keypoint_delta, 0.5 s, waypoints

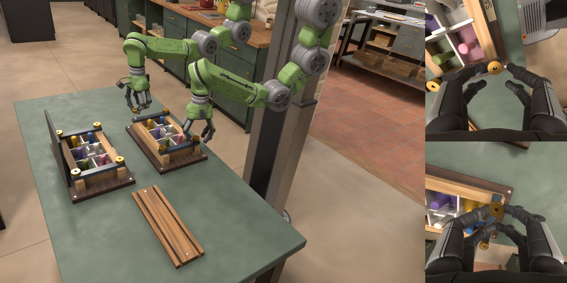R -249 583 1089, 0 100 1, -77 -1 64, 18, tips 18 -17 146, 18 17 146, -18 5 142, -18 -6 142. L -4 603 931, 0 100 0, 97 0 25, 36, tips 19 26 147, 18 -26 147, -18 -26 147, -18 26 146. Base. Camera 697, 5 55 83, 100 -9 0

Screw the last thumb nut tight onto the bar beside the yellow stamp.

R500507500489500509512500489t500517493i500475489m500489495r500512494 L508505501471500510527500491t500492500i500510499m500510500r500491500 B501501500
